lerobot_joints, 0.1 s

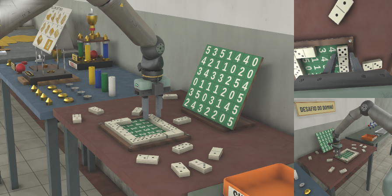R joints 4 54 13 80 -15 48 -76, 652 47 29, 0 0 -100, 100 0 0, 36. Torso joints 501. Base. Camera -6 -1122 475, 46 84 -28, 88 -48 0
{"j1.pos": 3.9, "j2.pos": 53.5, "j3.pos": 13.3, "j4.pos": 80.3, "j5.pos": -14.7, "j6.pos": 47.9, "j7.pos": -76.1, "grip.pos": 33, "t1.pos": 500.7, "forward.pos": 0.0, "left.pos": 0.0, "turn_left.pos": 0.0}

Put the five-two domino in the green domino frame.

{"j1.pos": 4.0, "j2.pos": 52.7, "j3.pos": 13.5, "j4.pos": 80.5, "j5.pos": -14.5, "j6.pos": 48.5, "j7.pos": -76.2, "grip.pos": 38, "t1.pos": 500.7, "forward.pos": 0.0, "left.pos": 0.0, "turn_left.pos": 0.0}
